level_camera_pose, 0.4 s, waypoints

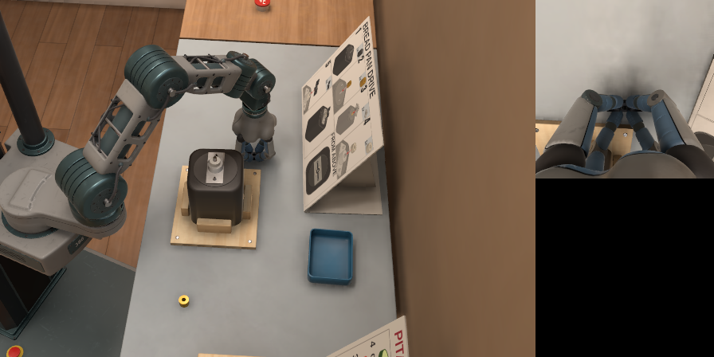R 3 1339 1091, 0 100 0, 72 0 -69, 15, tips 0 -17 157, 17 0 157, 0 17 156, -17 0 157. Base. Camera 1360, 2 80 60, 100 -3 0
R501835523500600500572500431015t500500500i500500500m500500500r500500500 B500500500

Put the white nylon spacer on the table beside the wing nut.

R497798517500600500572500430038t500489501i511500501m500510502r490500500
